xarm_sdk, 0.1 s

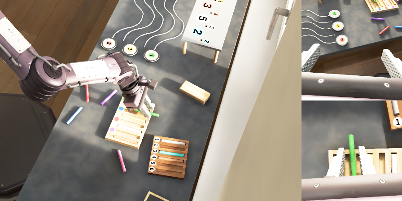R 504 -432 774, 34 -31 -89, -67 -74 0, 24. L 402 51 990, 34 -71 -62, -90 -43 -1, 110. Camera 86 -1178 2135, 27 48 -83, 89 -45 3
right.set_servo_cartesian([504.4, -432.2, 774.5, 179.7, -27.2, -41.8])
right.set_gripper_position(184)
left.set_servo_cartesian([401.7, 51.1, 989.5, -179.3, -51.8, -65.1])
left.set_gripper_position(850)

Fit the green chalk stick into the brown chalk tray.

right.set_servo_cartesian([504.5, -431.4, 774.5, 179.7, -27.3, -41.8])
right.set_gripper_position(78)
left.set_servo_cartesian([401.7, 50.9, 989.6, -179.2, -51.8, -65.2])
